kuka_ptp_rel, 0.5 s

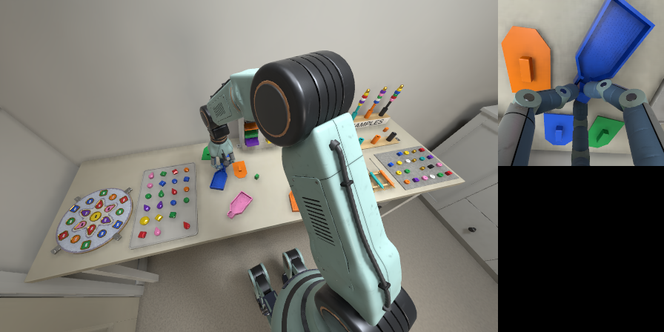R joints -13 27 92 -2 49 -45, 507 122 44, 3 3 -100, 52 85 4, 9, tips 0 -11 145, 12 5 145, -12 6 146. Torso joints 170. Base. Camera 49 182 612, 57 -22 -79, -37 -93 0

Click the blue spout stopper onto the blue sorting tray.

PTP_REL {A1 0.08, A2 1.15, A3 0.45, A4 -0.01, A5 -1.60, A6 -0.03}
GRIP(0.0)
SET_index({index_x -1.0, index_y 1.5, index_z 0.0})
SET_middle({middle_x 0.7, middle_y -0.1, middle_z -1.2})
